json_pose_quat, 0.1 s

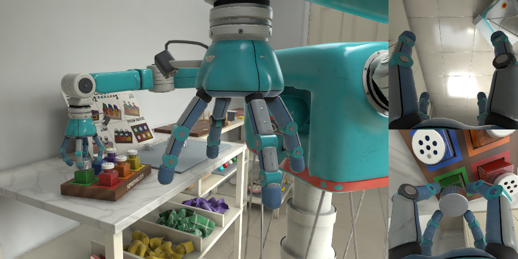R 599 -219 90, 0 0 -100, 9 100 0, 54, tips 0 -34 122, 33 0 123, 0 34 123, -33 0 123. L 394 372 240, 0 0 -100, 0 -100 0, 126, tips 0 73 123, 73 0 123, 0 -73 123, -73 0 123. Base. Camera 515 646 335, -27 -95 -18, -96 27 1
{"right": {"position": [0.599, -0.219, 0.090], "rotation": [0.000, -0.044, -0.999, 0.002], "gripper": 0.054, "thumb": [0.000, -0.034, 0.122], "index": [0.033, 0.000, 0.123], "middle": [0.000, 0.034, 0.123], "ring": [-0.033, 0.000, 0.123]}, "left": {"position": [0.394, 0.372, 0.240], "rotation": [0.000, 1.000, 0.000, -0.001], "gripper": 0.126, "thumb": [0.000, 0.073, 0.123], "index": [0.073, 0.000, 0.123], "middle": [0.000, -0.073, 0.123], "ring": [-0.073, 0.000, 0.123]}, "base": [0.000, 0.000, 0.000]}

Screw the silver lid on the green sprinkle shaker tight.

{"right": {"position": [0.599, -0.219, 0.089], "rotation": [0.001, 0.126, -0.992, 0.002], "ring": [-0.034, 0.000, 0.123]}}
